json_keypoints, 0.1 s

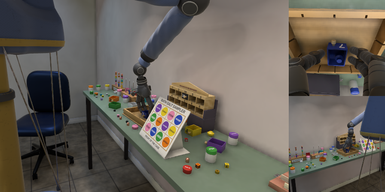R 513 -435 44, 20 -10 -97, 44 90 0, 65, tips 0 -44 177, 15 43 178, -15 43 178. Base. Camera -453 -1041 442, 81 53 -26, 55 -83 4
{"arm": {"points": [489.1, -423.2, 160.6, 494.7, -473.2, 43.7, 532.2, -396.9, 43.8], "thumb": [0.0, -44.5, 176.6], "index": [15.2, 43.0, 177.9], "middle": [-15.2, 43.2, 178.4]}, "base": [0.0, 0.0, 0.000]}

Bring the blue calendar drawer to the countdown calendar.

{"arm": {"points": [489.5, -423.4, 157.5, 495.7, -472.5, 40.6, 532.1, -397.6, 40.7], "thumb": [0.0, -43.5, 176.6], "index": [15.2, 42.0, 177.9], "middle": [-15.2, 42.2, 178.4]}}
